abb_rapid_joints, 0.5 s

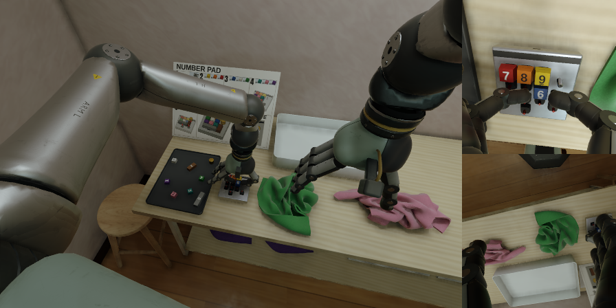R joints 135 26 -102 122 -74 38 97, 396 -76 1130, 0 0 -100, 0 100 0, 126, tips 0 -75 145, 23 74 147, 0 74 147, -23 74 147. L joints 96 25 -118 91 -68 4 -105, 542 162 832, -1 6 -100, 16 -99 -6, 19, tips 0 19 129, 23 -89 139, 0 -17 131, -23 -94 137. Torso joints 727. Base. Camera 130 28 1452, 63 24 -74, 35 -93 0
T_ROB_R: MoveAbsJ [134.7,25.7,-102.5,122.0,-74.4,37.8,97.1], vmax, fine, tool0;
T_ROB_R: g_MoveTo 126.1;
T_ROB_R: Set_thumb [0.0,-75.3,145.1];
T_ROB_R: Set_index [23.0,73.6,146.7];
T_ROB_R: Set_middle [0.0,73.6,146.7];
T_ROB_R: Set_ring [-23.0,73.6,146.7];
T_ROB_L: MoveAbsJ [96.2,24.6,-118.1,91.2,-67.8,4.2,-104.9], vmax, fine, tool0;
T_ROB_L: g_MoveTo 18.6;
T_ROB_L: Set_thumb [0.0,19.3,128.5];
T_ROB_L: Set_index [23.0,-89.4,138.9];
T_ROB_L: Set_middle [0.0,-17.0,130.6];
T_ROB_L: Set_ring [-23.0,-93.9,136.5];
Set_torso [726.6];
Set_base [0.0,0.0,0.0];

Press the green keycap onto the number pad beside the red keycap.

T_ROB_R: MoveAbsJ [134.7,25.7,-102.5,122.0,-74.4,37.8,97.2], vmax, fine, tool0;
T_ROB_L: MoveAbsJ [97.8,26.1,-117.7,92.8,-68.9,4.9,-105.3], vmax, fine, tool0;
T_ROB_L: g_MoveTo 19.2;
T_ROB_L: Set_thumb [0.0,19.0,128.6];
T_ROB_L: Set_index [23.0,-101.9,129.7];
T_ROB_L: Set_middle [0.0,-17.1,130.6];
T_ROB_L: Set_ring [-23.0,-102.3,129.6];
Set_base [0.1,0.0,0.0];
